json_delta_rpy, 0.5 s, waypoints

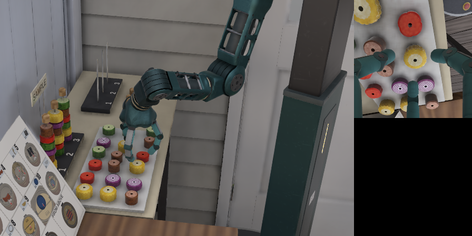R 256 326 74, 0 0 -100, -94 35 0, 59, tips 0 -38 152, 33 19 153, -33 19 153. Base. Camera -451 1400 894, 42 -77 -48, -86 -51 6

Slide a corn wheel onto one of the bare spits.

{"arm": {"position": {"x": -4.8, "y": 5.2, "z": -33.4}, "rotation": {"roll": 0.0, "pitch": 0.0, "yaw": -0.1}, "grip": 0.30, "thumb": {"thumb_x": 0.0, "thumb_y": 8.1, "thumb_z": 0.0}, "index": {"index_x": -7.3, "index_y": -4.3, "index_z": 0.0}, "middle": {"middle_x": 7.3, "middle_y": -4.3, "middle_z": 0.0}}, "base": {"forward": 0.1, "left": 0.0, "turn_left": 0.0}}
